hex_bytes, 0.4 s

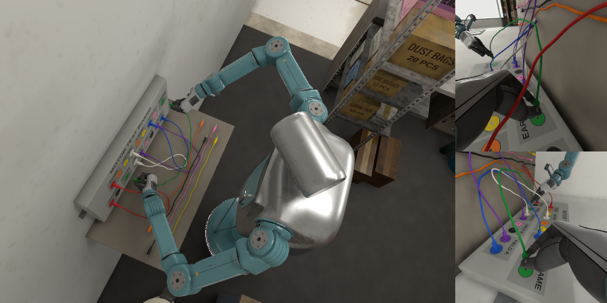R -81 1160 724, -73 62 29, -37 0 -93, 1, tips 14 35 126, 16 56 127, 6 45 65. L -211 1263 400, -73 61 30, -38 0 -93, 1, tips 15 -36 125, 16 -58 127, 6 -45 66. Base. Camera 1346, 12 91 40, 99 -14 0

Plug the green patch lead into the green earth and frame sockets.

79180F88F89C851882FFF8008008008008008008008008007B280D89081C865823FFF800800800800800800800800800800800800
